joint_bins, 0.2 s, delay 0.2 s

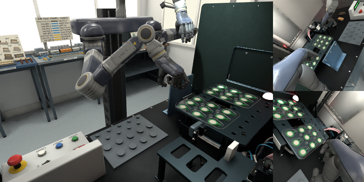R joints 26 74 -51 96 53 -97 26, 534 -80 1031, 1 0 -100, 91 41 1, 29, tips 16 16 107, 16 78 108, 6 43 74, -10 40 64, -21 40 57. L joints 75 103 -27 116 117 -103 31, 310 211 1175, 0 0 -100, -89 47 0, 96, tips 15 12 123, 21 -106 124, 4 -106 125, -13 -107 122, -28 -104 102. Torso joints 520. Base. Camera 937 -563 1323, -72 54 -44, 60 80 0

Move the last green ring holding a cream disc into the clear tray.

133 130 133 130 133 123 125 79 128 128 128 128 128 128 128 128 128 128 128 128 128 128 128 128 128 128 128 128 128 128 255 128 128 128 128 128 128 128 128 128 128 128 128 128 128 128 128 128 128 128
